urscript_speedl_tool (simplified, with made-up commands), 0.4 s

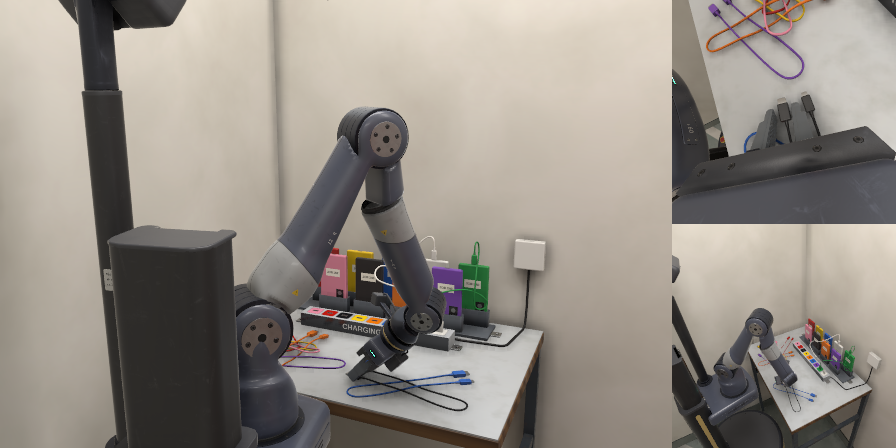R 40 573 1157, -53 74 40, 60 0 80, 24. Base. Camera 590, 0 22 97, 100 1 0

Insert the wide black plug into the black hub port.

speedl(in_tool([-0.001, 0.000, 0.003, -0.01, 0.00, 0.02]), a=5)
rq_move(255)
set_base([0.000, 0.000, 0.000])
